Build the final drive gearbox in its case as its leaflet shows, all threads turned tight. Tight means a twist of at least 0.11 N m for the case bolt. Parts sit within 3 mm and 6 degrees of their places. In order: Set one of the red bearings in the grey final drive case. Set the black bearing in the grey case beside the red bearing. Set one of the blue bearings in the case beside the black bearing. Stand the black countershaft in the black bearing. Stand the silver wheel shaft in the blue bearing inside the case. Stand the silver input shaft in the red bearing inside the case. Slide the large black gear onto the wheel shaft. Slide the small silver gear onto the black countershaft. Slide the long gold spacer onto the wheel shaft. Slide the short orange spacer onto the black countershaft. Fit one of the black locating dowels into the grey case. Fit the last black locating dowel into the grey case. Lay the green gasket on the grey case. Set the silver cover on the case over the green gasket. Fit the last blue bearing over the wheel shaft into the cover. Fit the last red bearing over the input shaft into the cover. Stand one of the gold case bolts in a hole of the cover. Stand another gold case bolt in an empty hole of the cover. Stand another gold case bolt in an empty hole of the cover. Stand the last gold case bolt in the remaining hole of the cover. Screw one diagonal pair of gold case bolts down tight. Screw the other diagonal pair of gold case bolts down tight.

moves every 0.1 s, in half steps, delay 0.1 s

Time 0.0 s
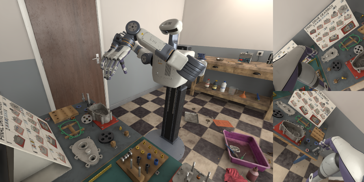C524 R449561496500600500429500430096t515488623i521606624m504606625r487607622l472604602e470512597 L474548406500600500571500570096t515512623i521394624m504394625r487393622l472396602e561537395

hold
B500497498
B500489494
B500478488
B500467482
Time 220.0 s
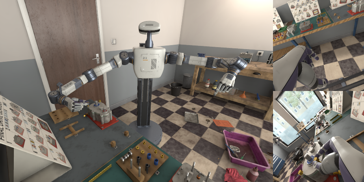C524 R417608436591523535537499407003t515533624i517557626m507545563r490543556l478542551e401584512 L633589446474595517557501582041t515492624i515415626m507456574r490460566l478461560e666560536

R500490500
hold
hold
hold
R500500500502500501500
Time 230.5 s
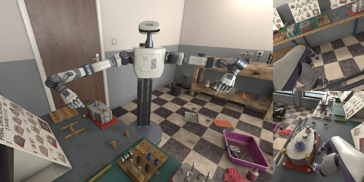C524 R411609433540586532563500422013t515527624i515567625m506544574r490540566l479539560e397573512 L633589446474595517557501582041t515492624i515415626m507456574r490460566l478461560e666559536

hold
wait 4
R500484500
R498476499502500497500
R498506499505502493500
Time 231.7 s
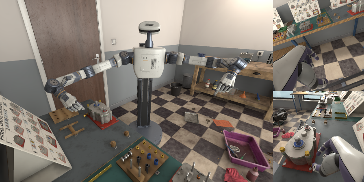C524 R410615433547580537561500421013t515527624i515567625m506544574r490540566l479539560e400576508 L633589446474595517557501582041t515492624i515415626m507456574r490460566l478461560e666560536

R500538500503502495500
R500522500
hold
hold
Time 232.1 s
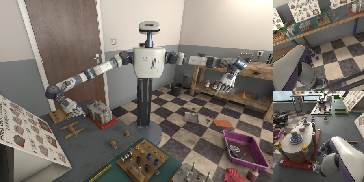C524 R411622433550578538560500420013t515527624i515567625m506544574r490540566l479539560e403579505 L633589446474595517557501582041t515492624i515415626m507456574r490460566l478461560e666559536

hold
R500512500500498500500
R500526500500496500500
R502532501500494500500
R500528500
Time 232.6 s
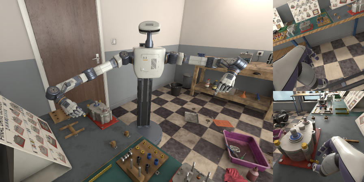C524 R411625433550578539562500421013t515527624i515567625m506544574r490540566l479539560e404580504 L633589447474595517557501582041t515492624i515415626m507456574r490460566l478461560e666559536

R500520500502496501500
R500514500
R503508499500498500500
R500504500
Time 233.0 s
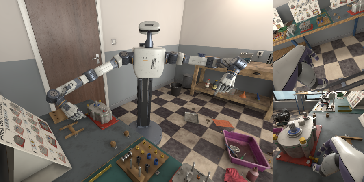C524 R411630433548578541564500423013t515527624i515567625m506544574r490540566l479539560e406581501 L633589446474595517557501582041t515492624i515415626m507456574r490460566l478461560e666559536

hold
hold
Rt499504500i500496500
hold
Ri500495500
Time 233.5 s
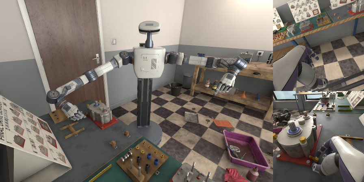C524 R411630433548578540564500423011t516528624i515565625m506544574r490540566l479539560e407581501 L633589446474595517557501582041t515492624i515415626m507456574r490460566l478461560e666559536

Rt499504500i500495500
Ri500495500
Rt499504500i500495500
Rt500504500i501494500
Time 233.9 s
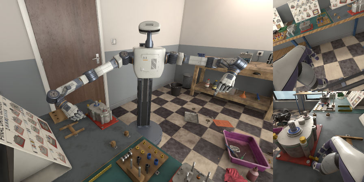C524 R411630433548578540564500423005t516532624i515560626m506544574r490540566l479539560e407581501 L633589447474595517557501582041t515492624i515415626m507456574r490460566l478461560e666559536

Rt500502499i501497499
Rt500507498i501493497m500500498r500501498l500500498
Rt500509497i501492496m500500497r500500497l501500497
R500498500t500508498i501493498m500500497r500500497
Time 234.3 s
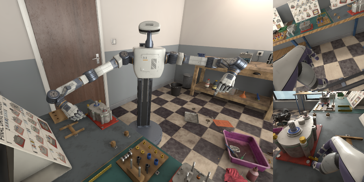C524 R411630433548578540564500423004t516532624i516558626m506544574r490540566l479539559e407581501 L633589446474595517557501582041t515492624i515415626m507456574r490460566l478461560e666560536

R500480500t500509497i501494498m500500497r500500497l501501497
R500458500t500506498i501496499m500500497r500500497
R500430500t500503499i500497499m500500497r500500497l500500498
R500414500499500502500m500500497r500501498l500501498
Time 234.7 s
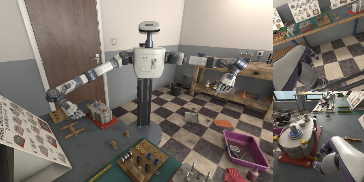C524 R410626433548578540564500423003t516533624i516558625m506544570r490540562l479540555e405580502 L633589446474595517557501582041t515492624i515415626m507456574r490460566l478461560e666560536

R503414499490502510500l500501499e466464540
R509432501484504520500m500500499e457460560
R522440503476508532500e451458578
R536442500469510542500
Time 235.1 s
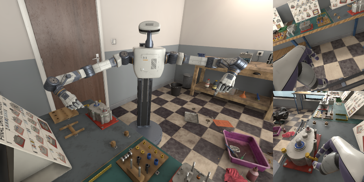C524 R411610433542584535563500422003t515533624i516558625m506544567r490541560l479541554e398573510 L633589446474595517557501582041t515492624i515415626m507456574r490460566l478461560e666559536

R556444497464510548500t501505499
R572452494464510553500t501506499i501495499
R582464493463510554500i501495498m500500499r500501499
R588474492464510556500t501507498i501493498m500500498r500501498l500500499
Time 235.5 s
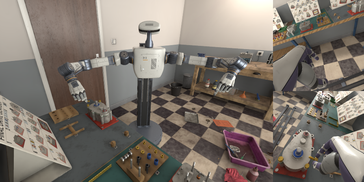C524 R422598431508599507556502417003t516533624i516558626m506544567r490541560l479541554e390561526 L633589447474595517557501582041t515492624i515415626m507456574r490460566l478461560e666559536

R591482492463510557500t500504499i500496499
R589488491465510558500m500500499r499500500
R588496488467510559500i500500501m500500501l500500501
R585500486468512561500t499501501i500499501m500500509r500498508l501498507
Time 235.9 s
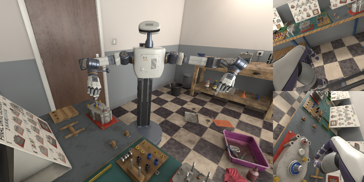C524 R437595429472595485550501413000t516538623i516554624m506544566r490542558l478541553e391564523 L633589447474595517557501582041t515492624i515415626m507456574r490460566l478461560e666559536

R586510484469512563500i500498501
R582522486470512562500t499502501i500497500
R567536490473512557500t500503501l500500501
R538530494484508538500t500504500
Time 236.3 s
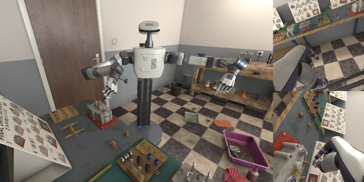C524 R453596426434569470542501409000t515538624i516553626m507544574r490540566l479539560e404579502 L633589446474595517557501582041t515492624i515415626m507456574r490460566l478461560e666559536

R511514498t500502499i500498499
Rt500507498i501493498m500500498r500501499l500500499
R499500502500500500500t500505498i501494498m500500497r500500498l500500498
Rt500503499i500497499
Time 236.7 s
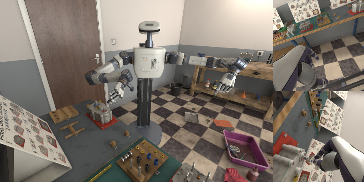C524 R457599425423555468539500408000t515540624i517552625m506544574r490540566l479539559e411584497 L633589446474595517557501582041t515492624i515415626m507456574r490460566l478461560e666559536

Rt500496499i499504500m500499500l501500500
Rt500491500i498511500m500500502r500500501l500500501
Rt500489500i498515501r500500502
Ri499510500l500500501
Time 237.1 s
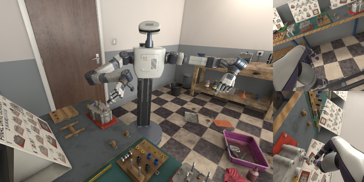C524 R458599425423555468539500408000t515537624i516555625m507543573r490540564l479539558e411584496 L633589446474595517557501582041t515492624i515415626m507456574r490460566l478461560e666559536

hold
hold
hold
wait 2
R500498500
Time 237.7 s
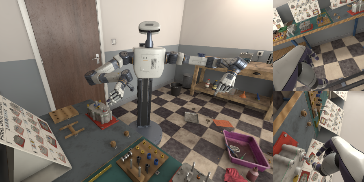C524 R458599426423555468539500408011t515528624i515565625m507544574r490540566l479539559e411584497 L633589446474595517557501582041t515492624i515415626m507456574r490460566l478461560e666559536

hold
hold
hold
R500496500
R500490500
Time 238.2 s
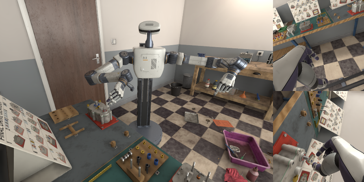C524 R458599426423555468539500408011t515528624i515565625m507544574r490540566l479539559e411584496 L633589446474595517557501582041t515492624i515415626m507456574r490460566l478461560e666559536

R500484500
R500480500
R500478500
R500478500
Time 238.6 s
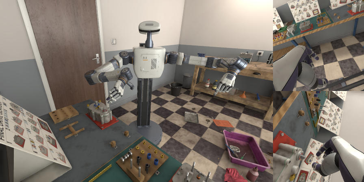C524 R458595425423555467539500408011t515528624i515565625m507544574r490540566l479539559e411583496 L633589446474595517557501582041t515492624i515415626m507456574r490460566l478461560e666559536

R500484500
hold
hold
R496502499501502498500t500499500i500502500
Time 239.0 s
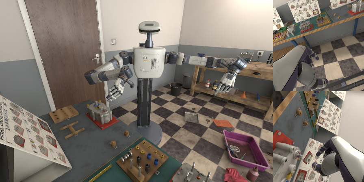C524 R458593426423555468539500408011t515528624i515565625m507544574r490540566l479539559e411582495 L633589446474595517557501582041t515492624i515415626m507456574r490460566l478461560e666559536

R472502498501508491500t500498500
R445504496504514481500
R416506496505520472500
R397506495507524466500
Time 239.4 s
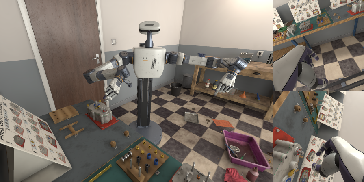C524 R448594425428565476530499405014t515527624i515566625m507544574r490540566l479539559e406580501 L633589446474595517557501582041t515492624i515415626m507456574r490460566l478461560e666559536

R387506495504528462500
R384508496501530460500e450456570
R381508496498530460500
R384508496497528462500
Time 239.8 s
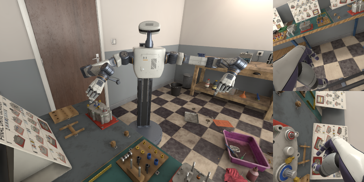C524 R427596424443581490512496401014t515527624i515566625m507544574r490540566l479539559e398574511 L633589446474595517557501582041t515492624i515415626m507456574r490460566l478461560e666559536

R381508496496528461500
R383510497493528461500
R382510499491530460500
R382512499488530460500
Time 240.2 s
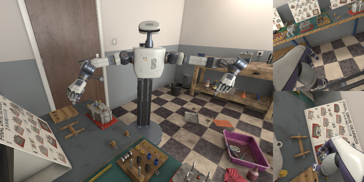C524 R401599423470595497486492401014t515526624i515566625m507544574r490540566l479539559e390563527 L633589446474595517557501582041t515492624i515415626m507456574r490460566l478461560e666559536

R382510499484530463500
R384512500483528464500
R381510501482528466500
R382512502479530466500
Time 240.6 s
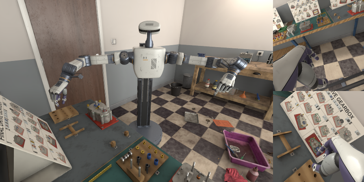C524 R380601423493599491466489407014t515526624i515566625m507544574r490540566l479539559e388557532 L633589446474595517557501582041t515492624i515415626m507456574r490460566l478461560e666559536

R384514503478530468500
R384514503475530469500
R387518502474530470500
R385522501473530472500
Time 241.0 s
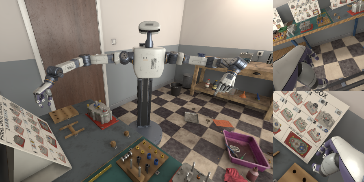C524 R356603422513596474444486418014t515526624i515566625m507544574r490540566l479539559e388556534 L633589446474595517557501582041t515492624i515415626m507456574r490460566l478461560e666559536

R392532501472528474500
R401544503471528475500
R423556503472526481500
R446562502477522484500
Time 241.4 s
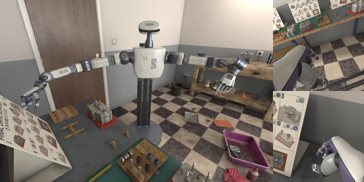C524 R335610422524585452426484435014t515526624i515566625m507544574r490540566l479539559e390566527 L633589446474595517557501582041t515492624i515415626m507456574r490460566l478461560e666559536

R470560501483516489500
R488548499487512494500
R497528501
R500510500498502499500
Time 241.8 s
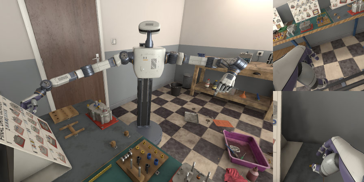C524 R329621421524577440418483445014t515526624i515566625m507544574r490540566l479539559e394576521 L633589446474595517557501582041t515492624i515415626m507456574r490460566l478461560e666559536

hold
hold
R501514498
R501526498
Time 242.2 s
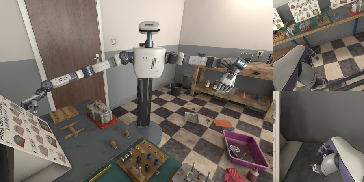C524 R329622421524576440418483445014t515526624i515566625m507544574r490540566l479539559e395577520 L633589446474595517557501582041t515492624i515415626m507456574r490460566l478461560e666559536

R501532498
R501528498
R501522498500502500500
R503516499
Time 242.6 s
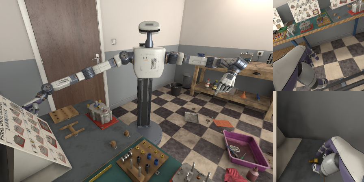C524 R329628421524576440418483445014t515526624i515566625m507544574r490540566l479539559e397580517 L633589446474595517557501582041t515492624i515415626m507456574r490460566l478461560e666559536

R500508500
hold
hold
hold
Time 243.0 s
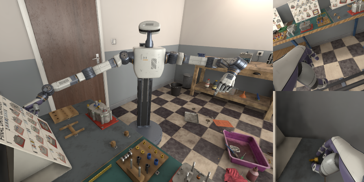C524 R329629421524576440418483446013t516527624i515566625m507544574r490540566l479539559e398581516 L633589447474595517557501582041t515492624i515415626m507456574r490460566l478461560e666559536

Rt499504500i500495500
hold
Ri500495500
Rt498503500i500495500
R500504500t498503500i500495500
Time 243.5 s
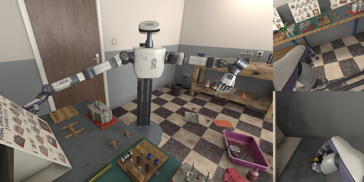C524 R330629421524576440418483446007t517530624i515562625m507544574r490540566l479539559e398581516 L633589447474595517557501582041t515492624i515415626m507456574r490460566l478461560e666559536

Ri501495500
Rt498500500i500498499
Rt499504499i501494498m500499499r500501499l500500499
R500500500t499508498i501491497m500500497r500500497l501500497
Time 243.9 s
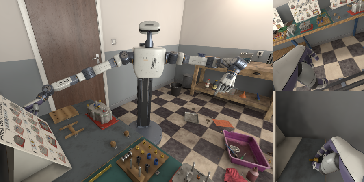C524 R330629421524576440418483446004t517532624i516558626m507544574r490540566l479539559e398581516 L633589447474595517557501582041t515492624i515415626m507456574r490460566l478461560e666559536

R501482498503498502500i501492498
R501460498507494505500i501494498m500500497r500500497l501501497e482470519
R509432497512488508500t500504499i500498500m500500497r500500497l500500497
R524416497517482511500t500499500i500501500m500500497r500500497l500501498
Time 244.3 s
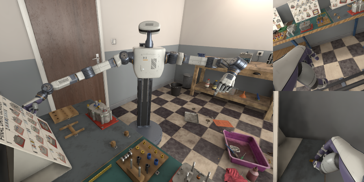C524 R330626421523578442419483444000t516538623i517551624m507544571r490540563l479539556e396578519 L633589446474595517557501582041t515492624i515415626m507456574r490460566l478461560e666559536

R550412498520478516500t500499500i500499500m500500497r500501498
R572422498522478517500t499500501i500499501m500499506r500500505l500500505
R590438499524476519500
R602454500521476519500t499501501i500499501
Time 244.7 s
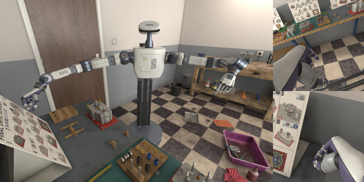C524 R339609421521588457429483431000t516537623i517552625m507544569r491540561l479540555e390565528 L633589446474595517557501582041t515492624i515415626m507456574r490460566l478461560e666560536

R610470498520476521500t500503501
R603482498518478520500t500504501
R563490497512486511500t500505500
Rt501504499i501496499m500501499
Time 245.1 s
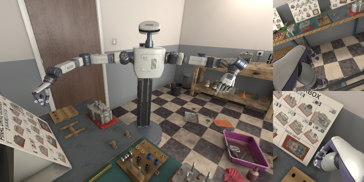C524 R362602422512596474446485418000t515539625i516552626m507543575r491540566l479539560e387554535 L633589446474595517557501582041t515492624i515415626m507456574r490460566l478461560e666560536

Rt501505498i501494498m500500498r500501498l500500498
Rm500500497r500500497
R500500500m500500497l500500497
Rm500500497r500500498
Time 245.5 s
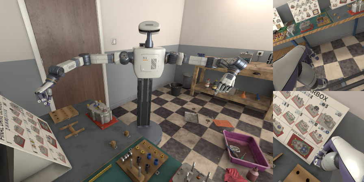C524 R362602422512596475446485417000t515540625i517551625m507543573r491540564l479539558e388554535 L632589446474595517557501582041t515492624i515415626m507456574r490460566l478461560e666560536

Rt500501499i500499500m500500499
Rt500494500i499508501m500500502r499500502l500500502
Rt500488500i498515501m500500504l500500502
Rt500488500i499512499r500500502
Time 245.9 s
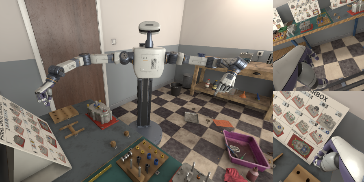C524 R362602422513596475446485417000t515539624i516553626m507543571r490540563l479539557e388554535 L633589446474595517557501582041t515492624i515415626m507456574r490460566l478461560e666560536

Ri499509499r500500502l500500502
hold
hold
Rl501500500
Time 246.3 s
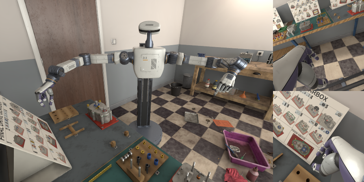C524 R362602422513596475446485417013t515527624i515566625m507543574r490540566l478539560e388554535 L633589446474595517557501582041t515492624i515415626m507456574r490460566l478461560e666560536

hold
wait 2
R476506500497506498500
R448516498495512494500
R422526497491518489500
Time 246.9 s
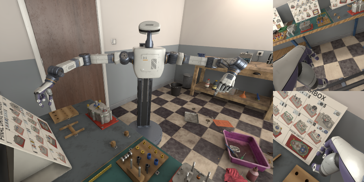C524 R359602422513596473444485419013t515527624i515566625m507543574r490540566l479539560e388555535 L633589446474595517557501582041t515492624i515415626m507456574r490460566l478461560e666560536

R407530494486520488500
R400534494485522490500
R401538495485524490500
R415546497487522491500
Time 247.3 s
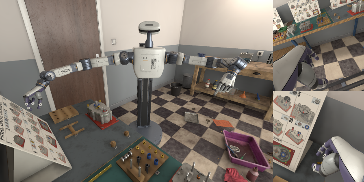C524 R340609420517591463432484429013t515527624i515566625m507543574r490540566l479539560e389564528 L633589446474595517557501582041t515492624i515415626m507456574r490460566l478461560e666560536

R433552498488518492500
R461552497492514494500
R481546499495510497500
R493528500497506501500
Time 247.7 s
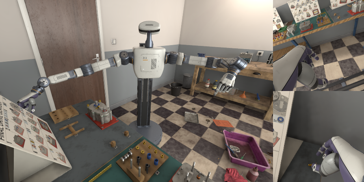C524 R329619419517587455423484439013t515527624i515566625m507543574r490540566l479539560e395573516 L633589446474595517557501582041t515492624i515415626m507456574r490460566l478461560e666560536

hold
hold
hold
R498514499
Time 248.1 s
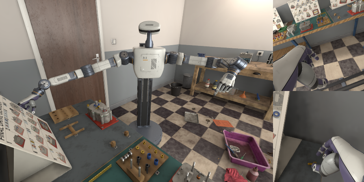C524 R328621419516587453422483440013t515527624i515566625m507543574r490540566l479539560e397575514 L633589446474595517557501582041t515492624i515415626m507456574r490460566l478461560e666560536

R498526499
R499532497
R499528497
R498522499
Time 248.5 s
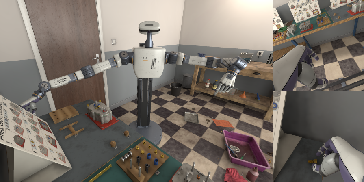C524 R328626419516587453422483440013t515527624i515566625m507543574r490540566l479539560e398576511 L633589446474595517557501582041t515492624i515415626m507456574r490460566l478461560e666560536

R500516500500498500500
R500508500
hold
hold
